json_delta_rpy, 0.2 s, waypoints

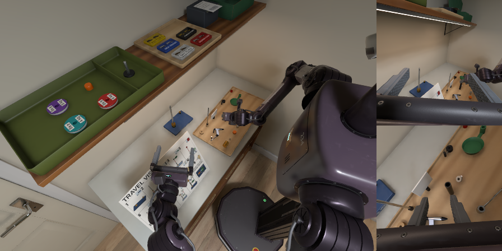R 384 -349 122, 42 -53 -74, -89 -42 -21, 40. L 480 111 420, 28 -96 -8, -96 -28 3, 110. Base. Camera 297 355 988, 26 -52 -81, -92 -39 -5

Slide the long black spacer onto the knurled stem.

{"right": {"position": {"x": -2.0, "y": -6.6, "z": 0.3}, "rotation": {"roll": -2.5, "pitch": 2.5, "yaw": 1.4}}, "left": {"position": {"x": -0.3, "y": -0.1, "z": 0.2}}, "base": {"forward": 0.1, "left": 0.1, "turn_left": 0.0}}
